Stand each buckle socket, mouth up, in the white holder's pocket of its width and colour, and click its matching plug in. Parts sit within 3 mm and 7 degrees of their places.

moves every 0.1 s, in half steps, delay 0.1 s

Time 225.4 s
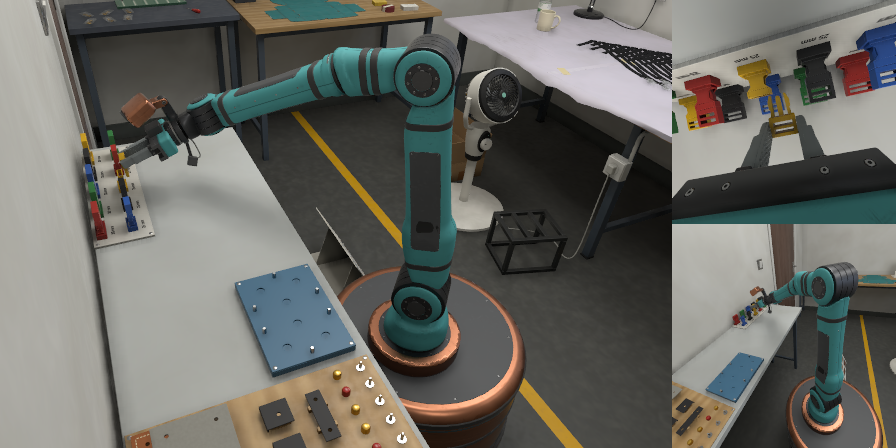C537 R376671532414536465538500407034

hold
hold
hold
hold
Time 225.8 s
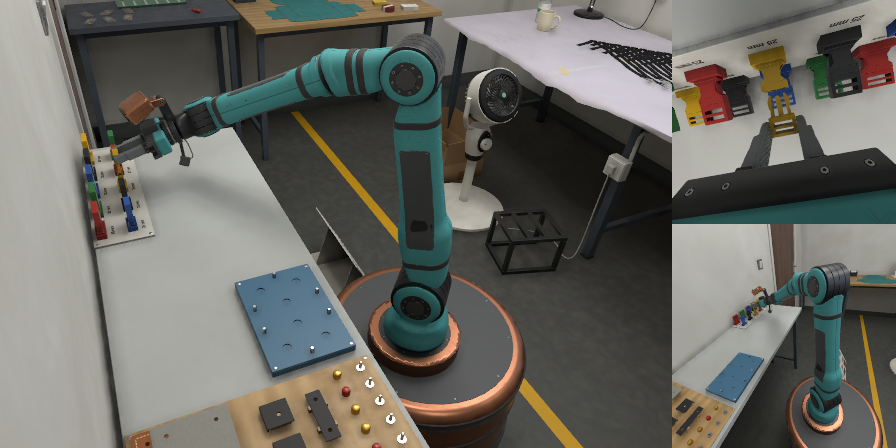C537 R371670535412529463539500408034

R501502501
R500506500
R500514500
R501518499
R503514500500502503500
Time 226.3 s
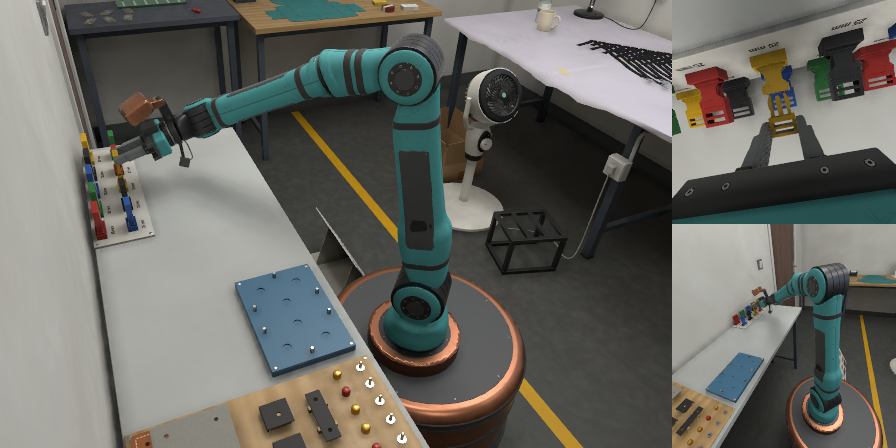C537 R371672535412529463539500408034

hold
hold
R503496500500500500500
hold
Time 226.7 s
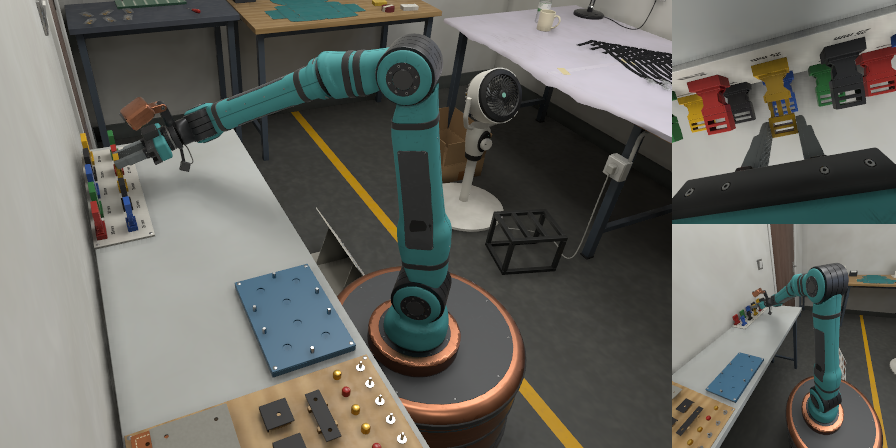C537 R371674535411528463538501408034

hold
hold
R503512500
R503528500
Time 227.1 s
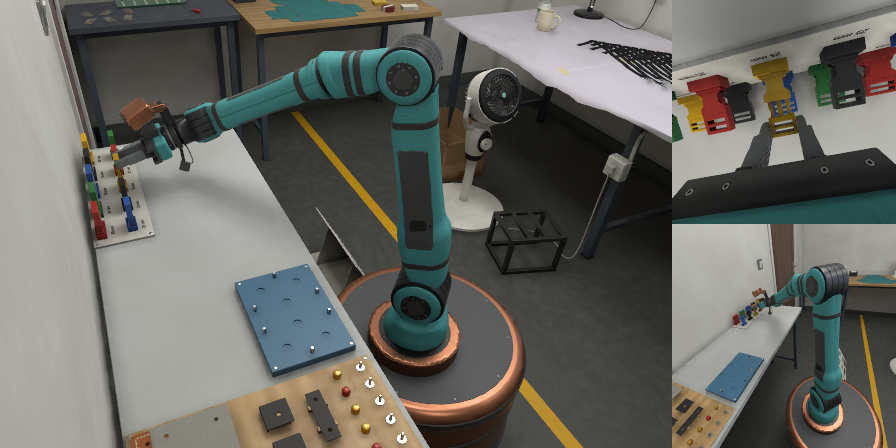C537 R371674535412529463539500408034

R503540500
R503538500
R503526500
R503512500
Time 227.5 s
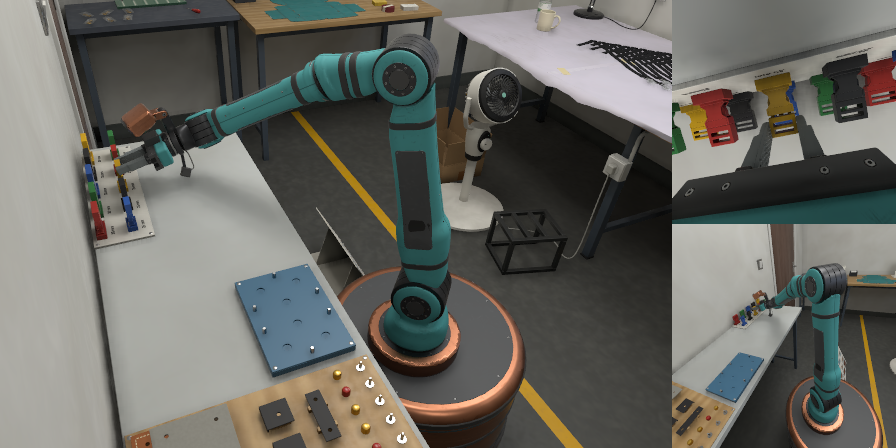C537 R371679535412529463539500408034

R500500500
R500490500
R500486500
hold
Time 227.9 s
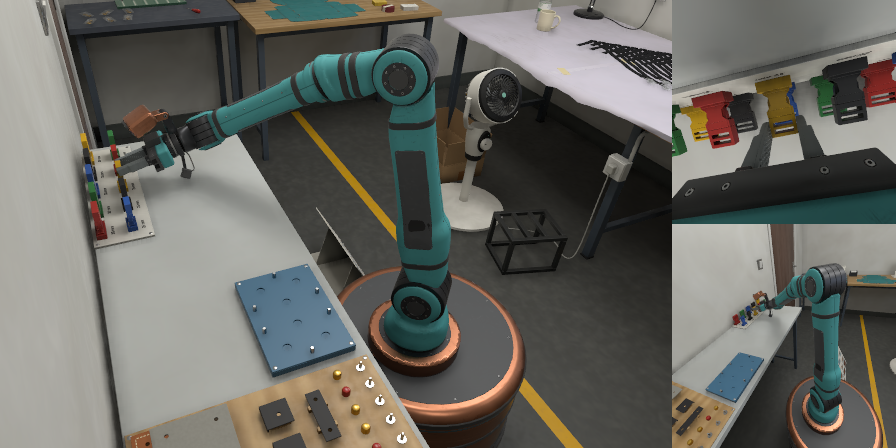C537 R371679535412528463539500408034

hold
hold
hold
R503502500
R503508500
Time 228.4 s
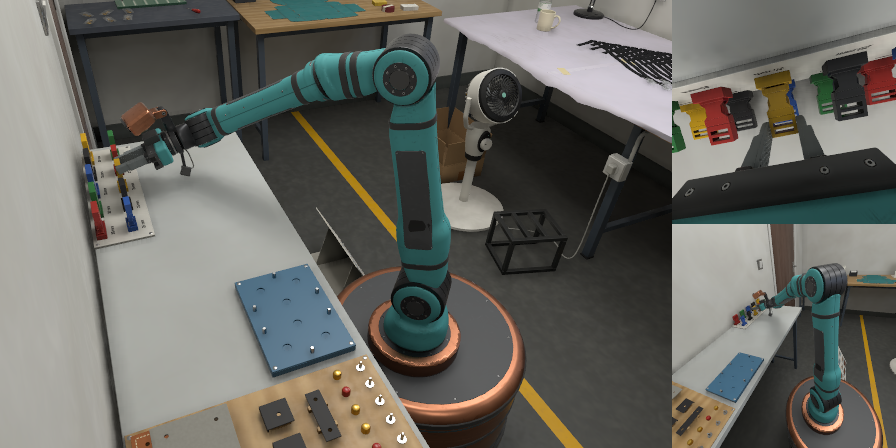C537 R371677535412529463539501408034

hold
R503506500500500500522
hold
hold
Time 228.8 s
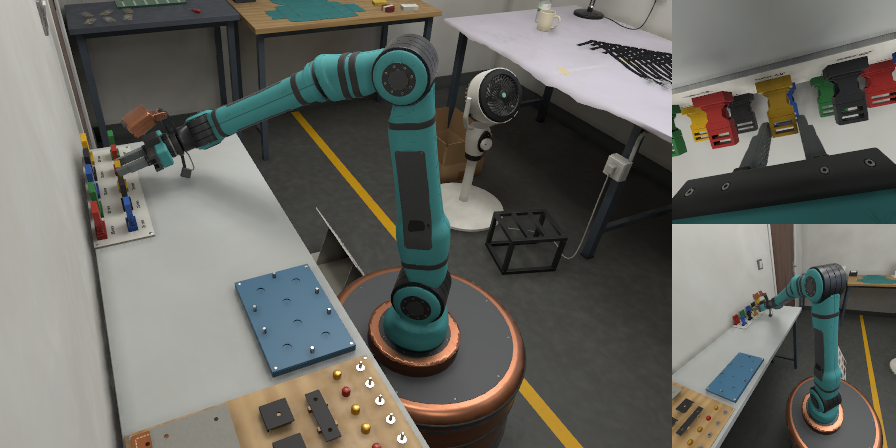C537 R371679535412529463539500408048

hold
R507494502
R526486514503502497500
R554478529504504493500
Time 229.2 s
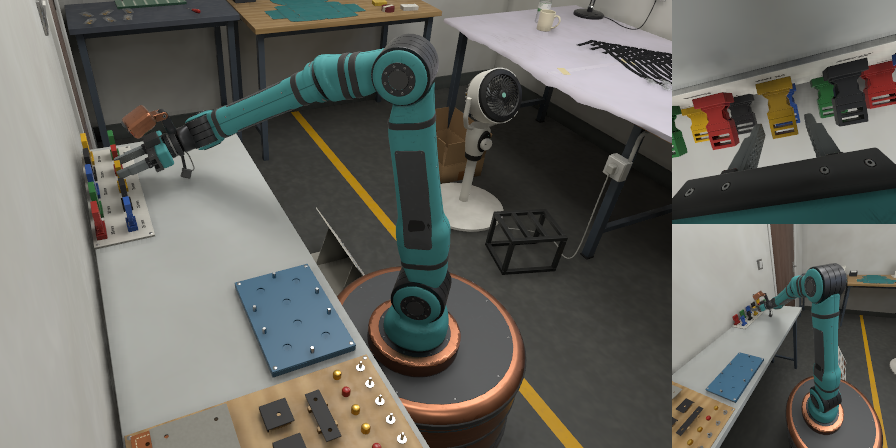C537 R371679535412529463539500408056

R589478551509508486500
R618482570512510481500
R637492588515516475500
R647496601518520472500
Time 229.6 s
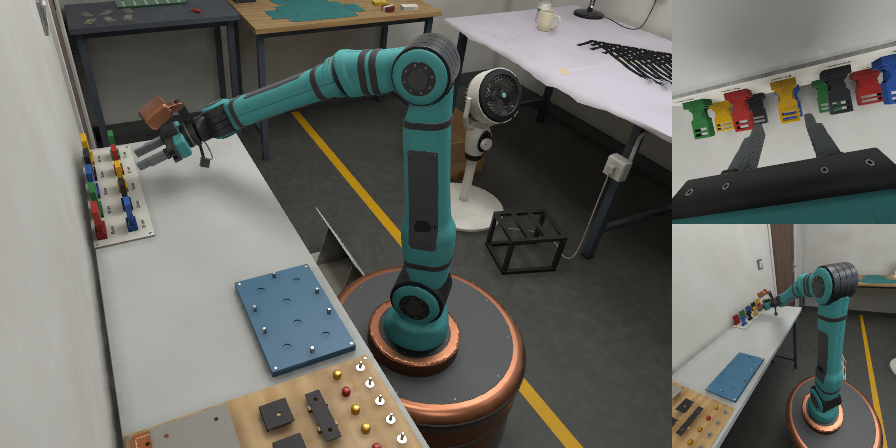C537 R385676543413537468535502406056

R651500608519526471500
R651502614519532471500
R648504616519536471500
R645504619519540471500
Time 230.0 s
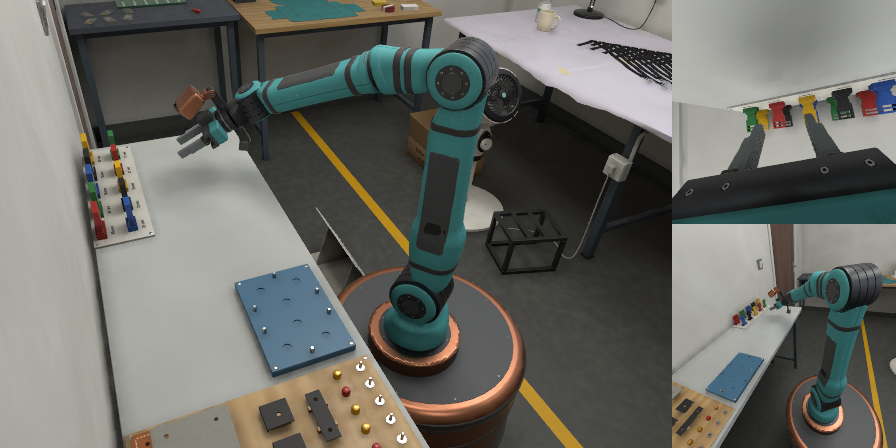C537 R407677560416552484523507403056

R643504623518544472500
R642504625518546472500
R640504629516548474500
R639504630515550472500
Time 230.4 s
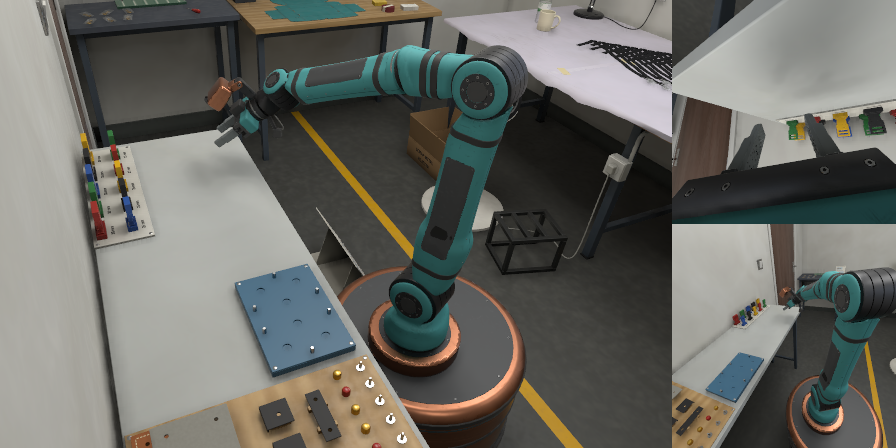C537 R429678579424564508502514401056

R636506633515550472500
R635506634512552472500
R632506637512552472500
R630506638511554473500
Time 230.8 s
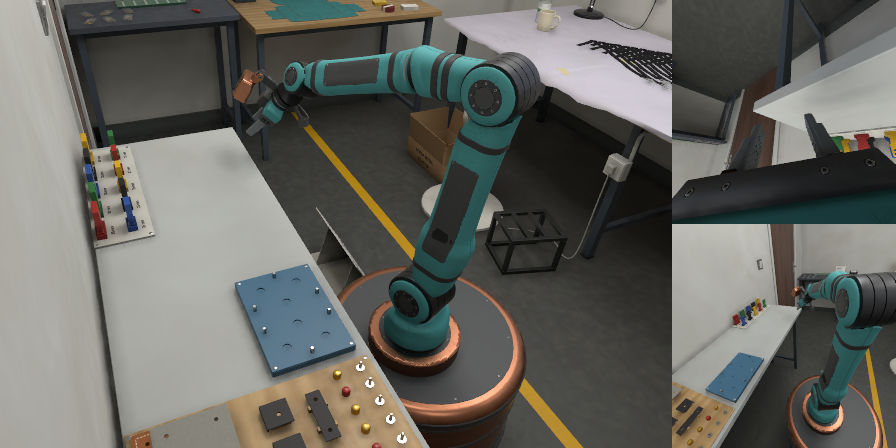C537 R450679600439573531479522405056

R629506640511554473500
R627506641509554475500
R624506644508554476500
R617508639508550479500
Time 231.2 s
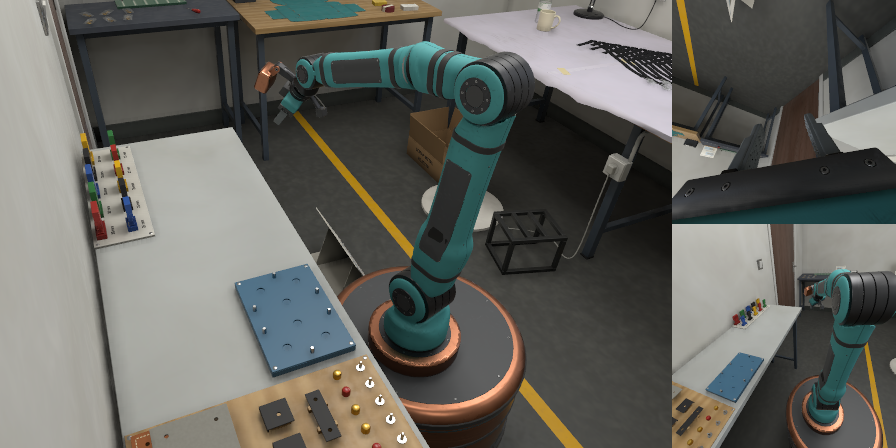C537 R469680621460578548457531415056

R586506603506538483500
R551502560
hold
hold
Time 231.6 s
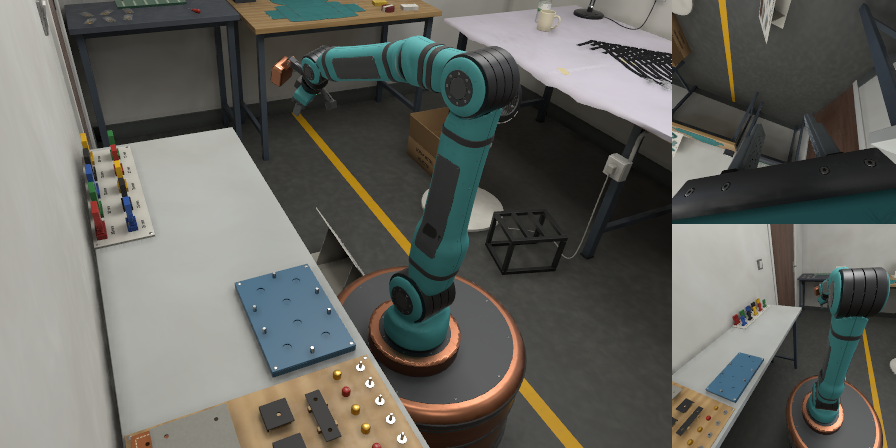C537 R482681637477579556445537425056

R504498502
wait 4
R500498500
hold
hold
hold
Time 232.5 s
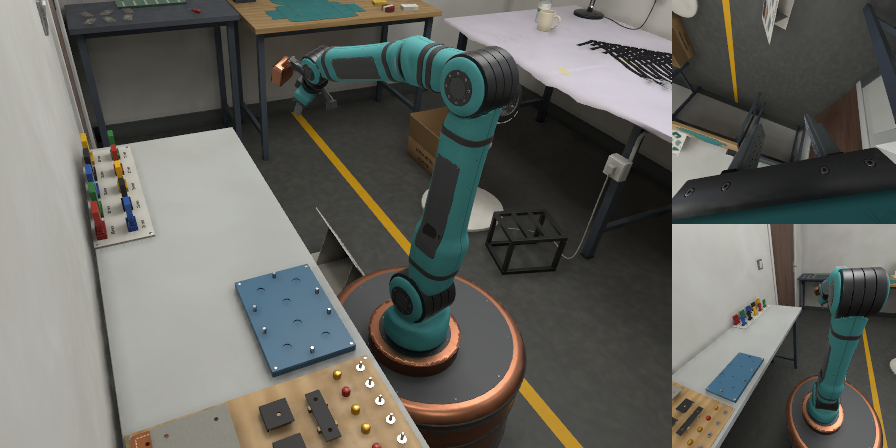C537 R482681637478579557444538426056

R537502545502516496500
R571506590503532492500
R599510629505544487500
R609512645506550486500
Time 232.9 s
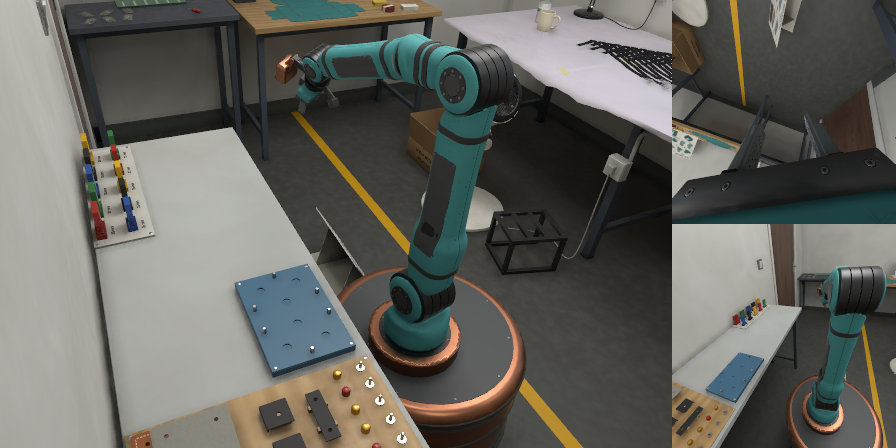C537 R487682645485579559439540432056

R610510649507552487500
R609514650509552489500
R599528643509550489500
R587550627507544490500
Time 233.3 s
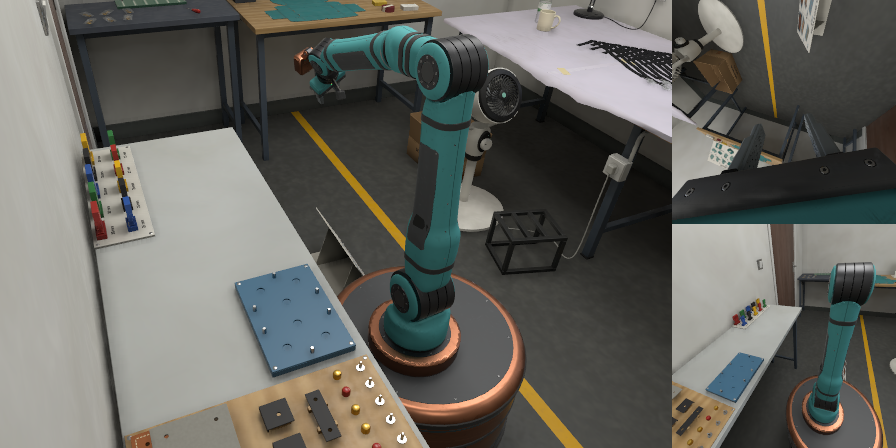C537 R504684668507577563425546451056

R558592588507530493500
R532634549
R515664519
R506680503501502499500
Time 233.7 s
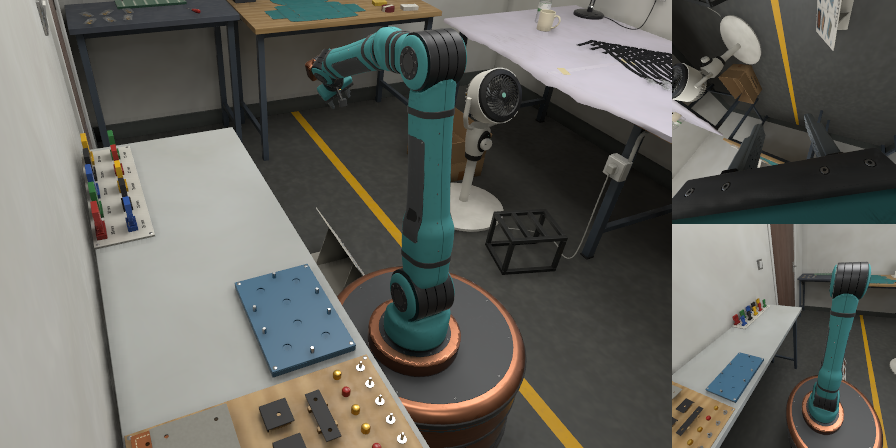C537 R512699682519575563420550465056

R501686499
R500686497
R500686497
R501684499
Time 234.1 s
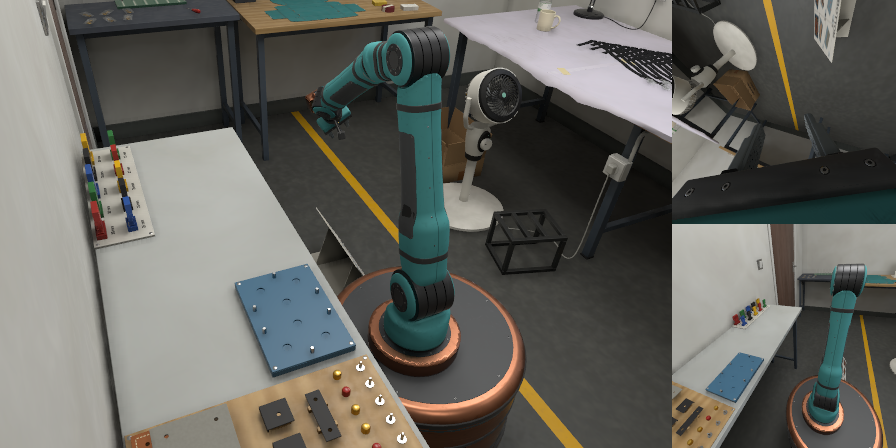C537 R513728683520575563420550466056

R501684499
R500684497
R500684497
R500684497
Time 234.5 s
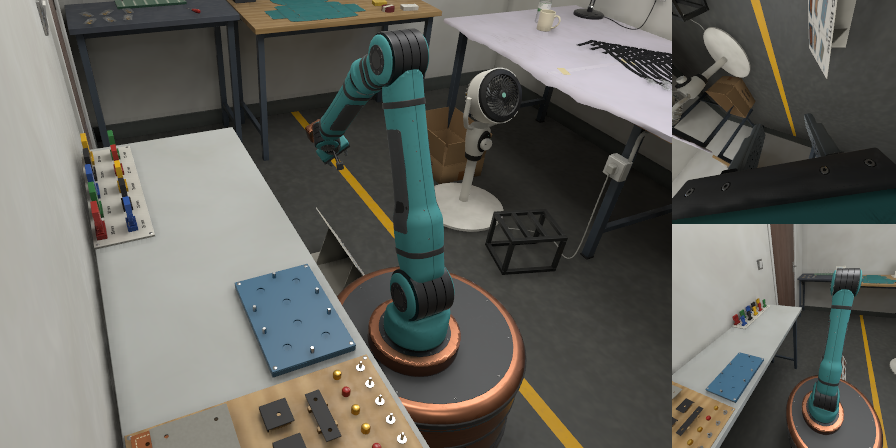C537 R513758683520575563421550466056

R500684497
R500686497
R500684497
R500684497
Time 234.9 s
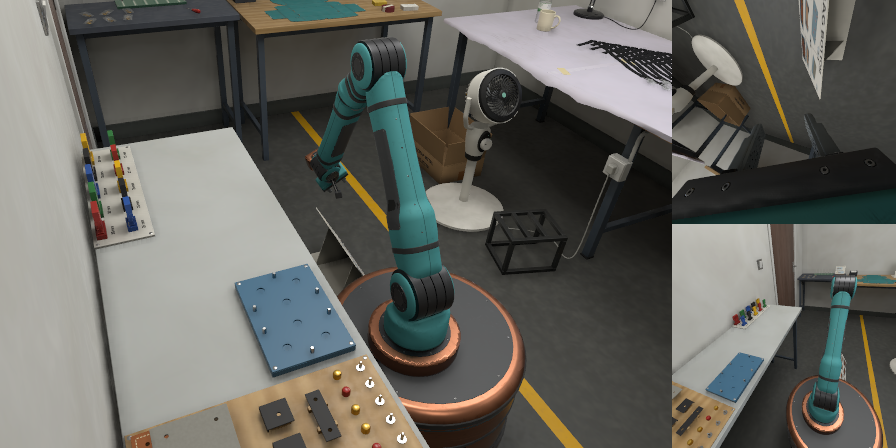C537 R513787683520575563421550466056

R500682497
R500680497
R499664499
R499646499
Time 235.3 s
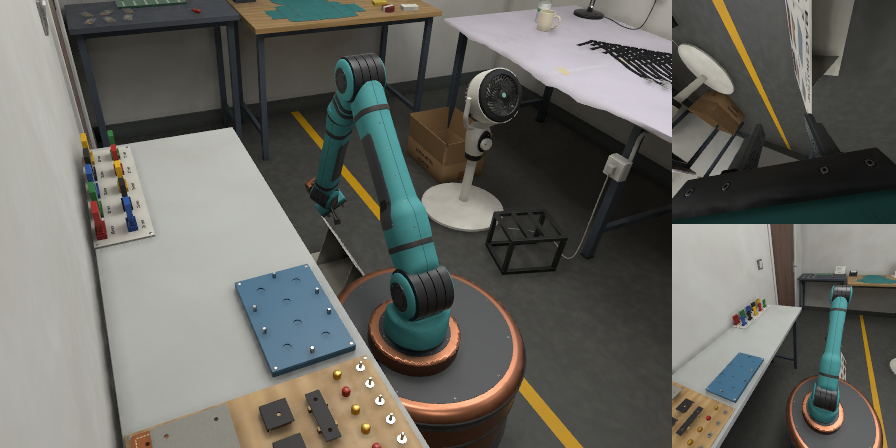C537 R513816682520575563421550466056

R501616499
R501588499
R501554499
hold
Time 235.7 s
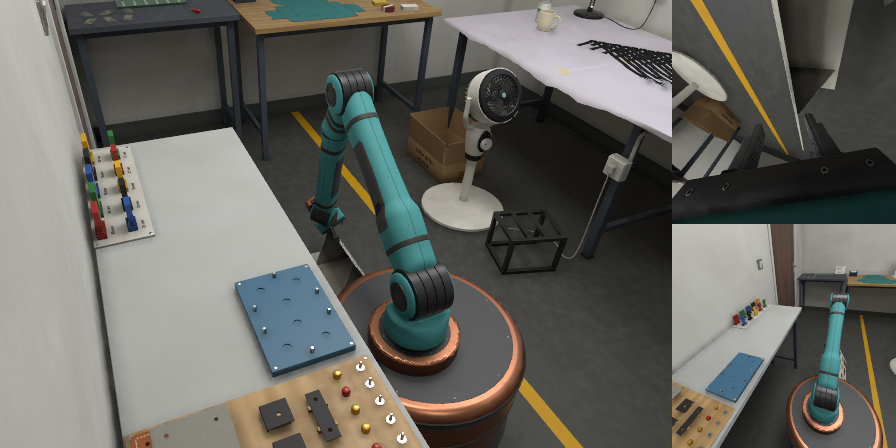C537 R513835683520575563421550466056

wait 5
R499496499
hold
hold
R504512502
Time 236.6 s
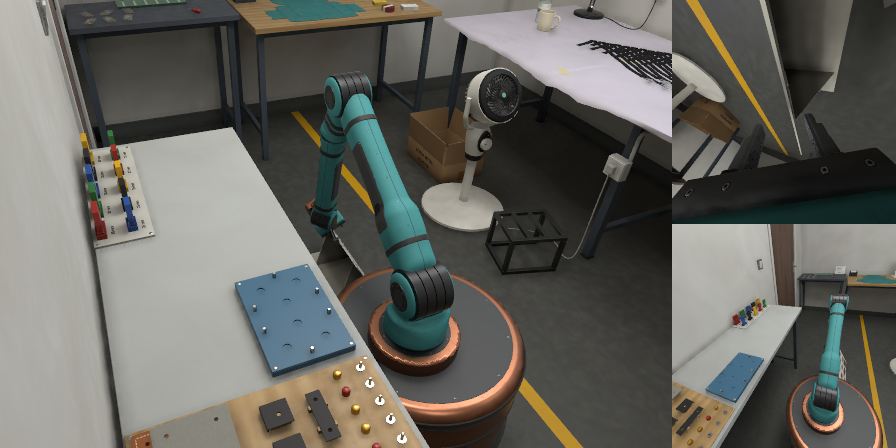C537 R513837682520575563420550466056

R510528505
R515550508
R518560508
R517556506
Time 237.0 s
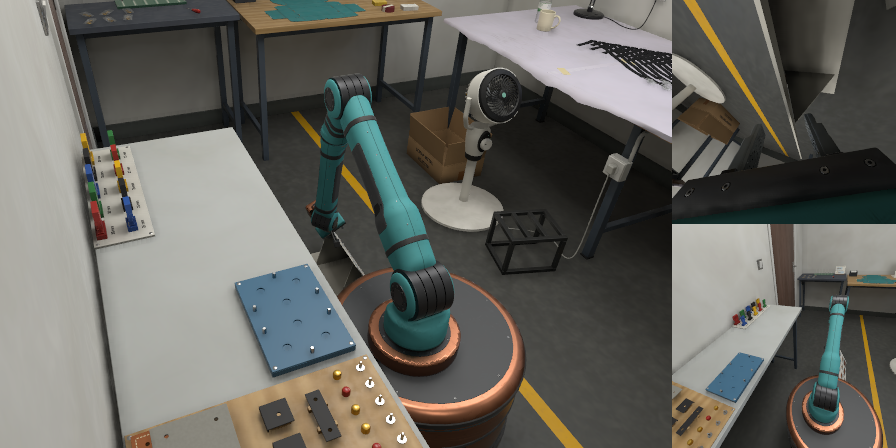C537 R514841683520575563420550466056

R514546506
R508528503
hold
hold
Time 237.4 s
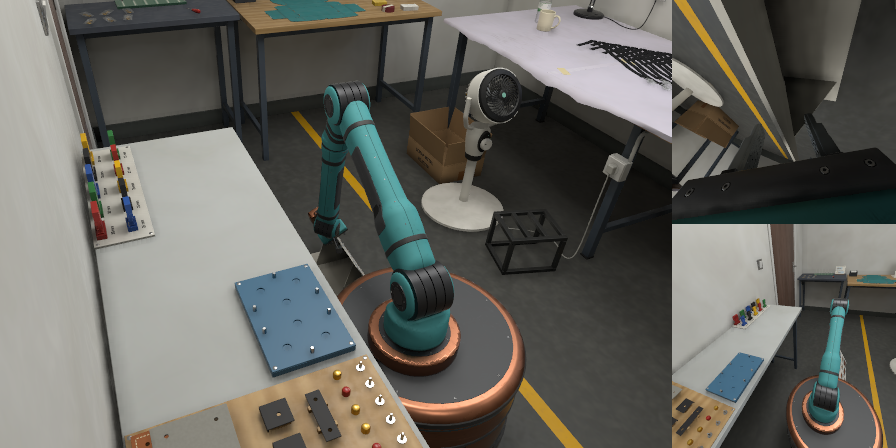C537 R516849684520575563421550466056

hold
R501496499500500500460
R500496500500500500460
R500496500500500500460
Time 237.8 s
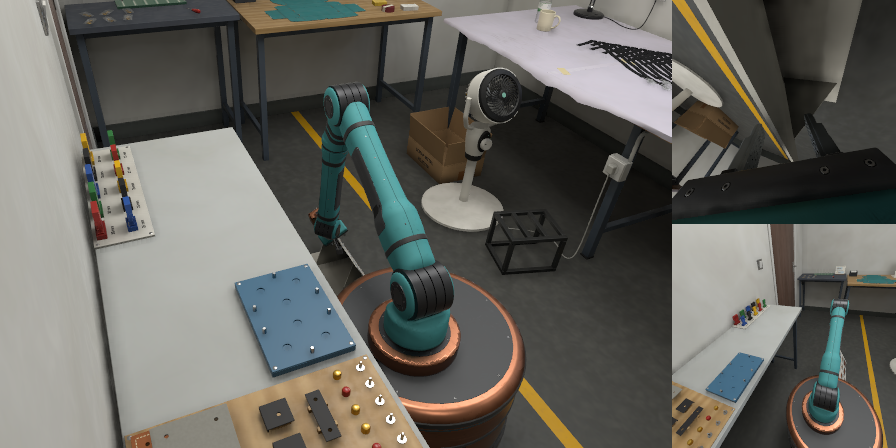C537 R516850684520575563420550466055

R500498500500500500467
hold
hold
hold
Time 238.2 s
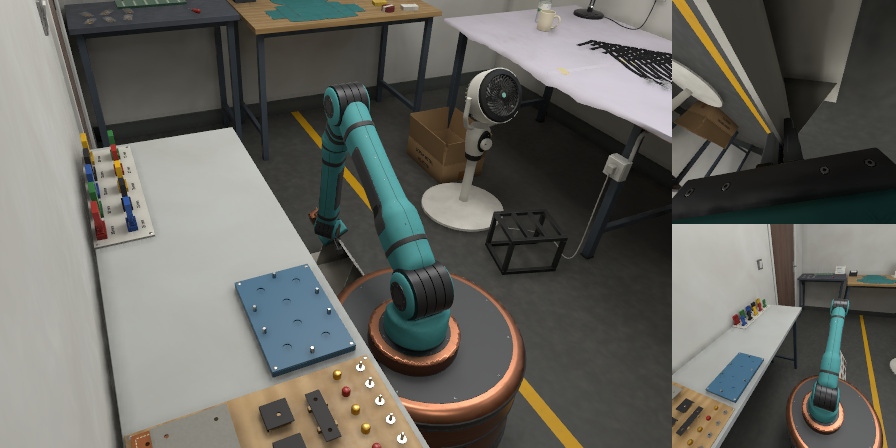C537 R516850684520575563420550466003

hold
R501472499
R501444499
R500400500
R500366500
R500338500
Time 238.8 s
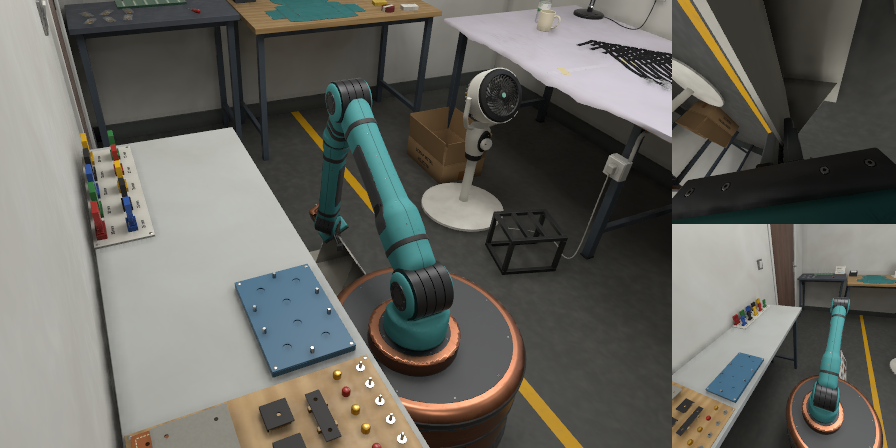C537 R516844684520576562420550465003

R500322500
R500316500
R500312500
R499312499
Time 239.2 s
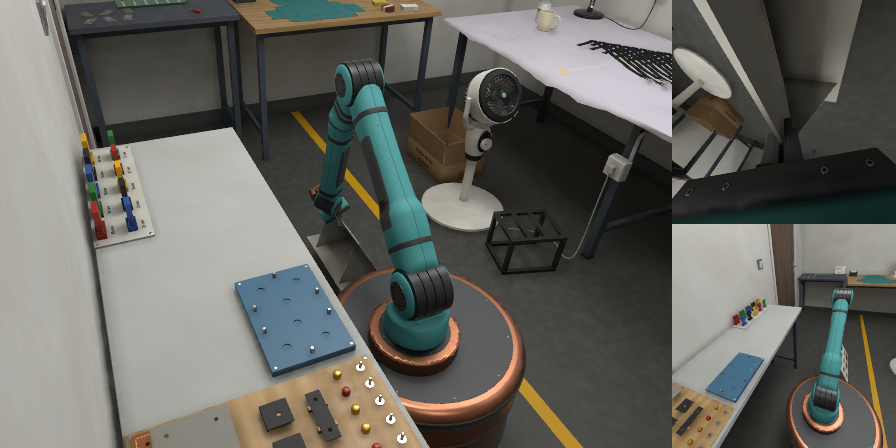C537 R516818684520576562420550465003

R500312500
R500312500
R500312500
R500310500
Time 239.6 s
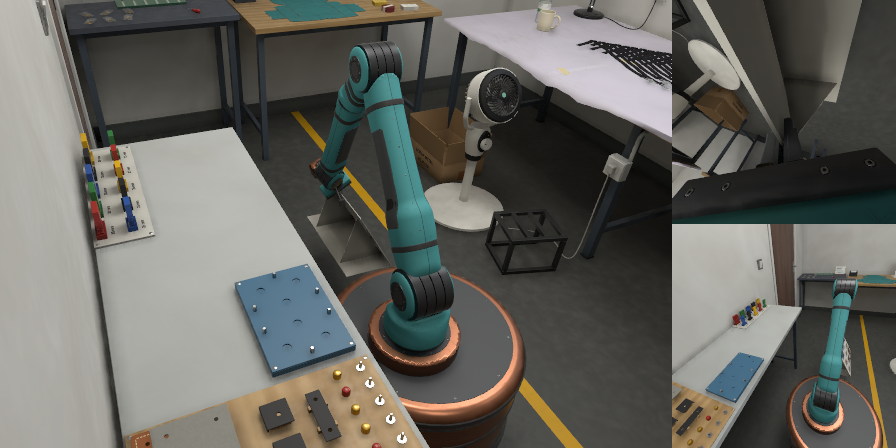C537 R516790684520576562420550465003

R500310500
R500310500
R499312499
R499312499
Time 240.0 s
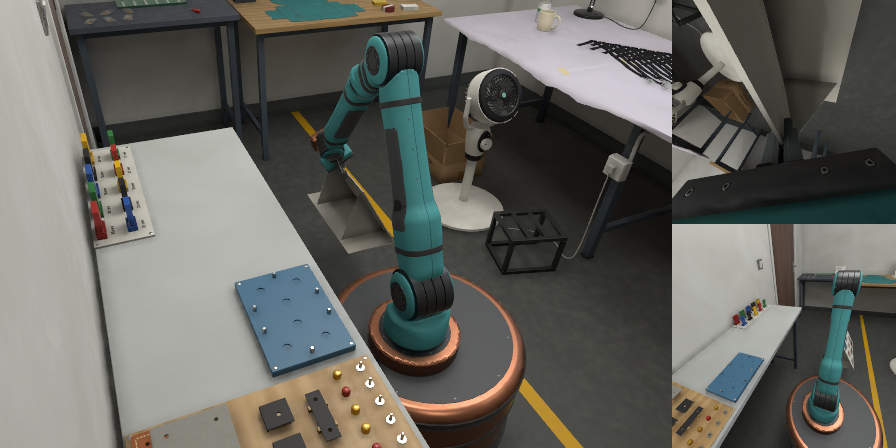C537 R516761684520576562420550465003

R499312499
R501312499
R501312499
R501312499
